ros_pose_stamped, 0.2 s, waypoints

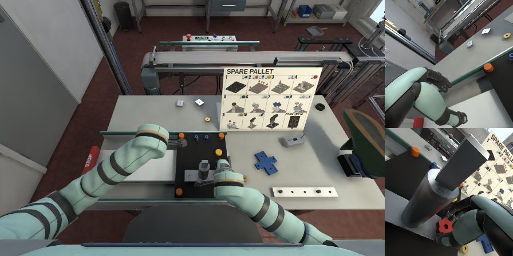R 295 -95 90, -1 8 -100, 96 -28 -3, 24, tips 12 20 105, 21 56 106, 5 57 105. L 370 120 190, 0 0 -100, -94 -35 0, 52, tips 12 -7 104, 17 -72 105, 3 -72 105. Base. Head 0 54. Camera 73 0 718, 57 0 -82, 0 -100 0
right_pose: {position: {x: 0.2949, y: -0.0947, z: 0.0902}, orientation: {x: -0.799, y: -0.600, z: -0.022, w: 0.035}}
right_gripper: {position: 0.0241}
right_thumb: {thumb_x: 0.0119, thumb_y: 0.0201, thumb_z: 0.1051}
right_index: {index_x: 0.0206, index_y: 0.0562, index_z: 0.1055}
right_middle: {middle_x: 0.0051, middle_y: 0.0574, middle_z: 0.1049}
left_pose: {position: {x: 0.3703, y: 0.1199, z: 0.1900}, orientation: {x: -0.820, y: 0.572, z: 0.001, w: 0.000}}
left_gripper: {position: 0.0519}
left_thumb: {thumb_x: 0.0124, thumb_y: -0.0071, thumb_z: 0.1044}
left_index: {index_x: 0.0174, index_y: -0.0716, index_z: 0.1052}
left_middle: {middle_x: 0.0032, middle_y: -0.0716, middle_z: 0.1052}
base: {forward: 0.0000, left: 0.0000, turn_left: 0.000}
head: {pan: 0.001, tilt: 0.948}

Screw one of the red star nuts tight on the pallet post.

right_pose: {position: {x: 0.2944, y: -0.0950, z: 0.0905}, orientation: {x: -0.892, y: -0.451, z: -0.014, w: 0.029}}
right_gripper: {position: 0.0093}
right_thumb: {thumb_x: 0.0139, thumb_y: 0.0301, thumb_z: 0.1026}
right_index: {index_x: 0.0201, index_y: 0.0521, index_z: 0.1040}
right_middle: {middle_x: 0.0051, middle_y: 0.0534, middle_z: 0.1034}
left_pose: {position: {x: 0.3704, y: 0.1205, z: 0.1899}, orientation: {x: -0.820, y: 0.572, z: 0.002, w: 0.000}}
left_gripper: {position: 0.0516}
left_thumb: {thumb_x: 0.0124, thumb_y: -0.0074, thumb_z: 0.1044}
left_middle: {middle_x: 0.0033, middle_y: -0.0723, middle_z: 0.1052}
base: {forward: 0.0000, left: -0.0001, turn_left: 0.000}
